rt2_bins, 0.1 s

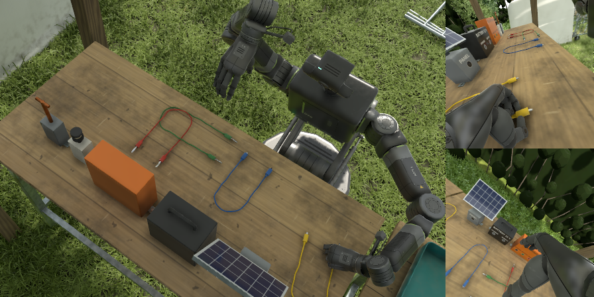R 466 -190 453, 0 0 -100, 100 0 0, 96, tips 15 -12 123, 21 106 124, 4 106 125, -13 107 122, -28 104 102. L 542 309 -1, -36 -11 -93, -29 96 0, 3, tips 17 -32 106, 19 -57 108, 6 -43 74, -10 -40 66, -21 -39 60. Base. Camera 1236 212 1527, -45 -25 -86, -57 82 6

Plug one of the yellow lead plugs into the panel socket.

0 128 128 128 128 128 128 0 128 128 128 128 128 128 128 128 128 128 128 128 128 128 128 128 128 133 128 128 128 255 128 123 125 129 132 124 128 128 128 128 128 128 128 128 128 128 128 128
